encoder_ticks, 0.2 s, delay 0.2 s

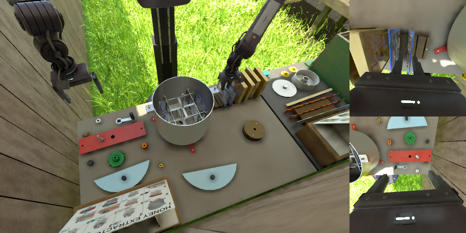R joints 119 58 -130 96 -73 13 111, 487 -366 430, 0 0 -100, 23 -97 0, 110. L joints 64 61 -122 101 -36 -21 -48, 307 312 138, 0 0 -100, 16 -99 0, 25. Torso joints 918. Base. Camera 957 -88 945, -52 7 -85, 16 99 -1
3397,2713,567,3137,1213,2193,3308,110,2773,2743,661,3193,1634,1808,1503,25,918,0,0,2048

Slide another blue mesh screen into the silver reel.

3397,2713,567,3137,1213,2194,3308,110,2767,2737,661,3184,1640,1809,1502,0,918,0,0,2048
